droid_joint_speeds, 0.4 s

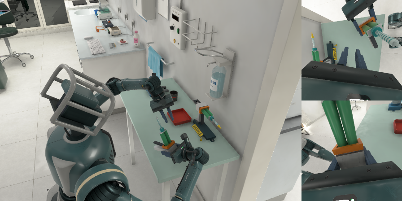R joints 40 17 -27 91 -83 92 -63, 437 -6 98, -28 86 -42, 94 33 6, 58. L joints 93 34 -69 102 -89 89 -47, 485 69 223, 26 -32 -91, -86 36 -37, 22. Torso joints 350. Base. Camera -26 -764 1000, 37 74 -56, 89 -46 -3

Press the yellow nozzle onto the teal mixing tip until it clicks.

[0.00, 0.00, 0.00, 0.00, 0.00, 0.00, 0.00, 0.57, -0.08, -0.22, -0.26, -0.36, -0.53, -0.06, 1.27, 0.80, 0.000, 0.000, 0.000, 0.000]
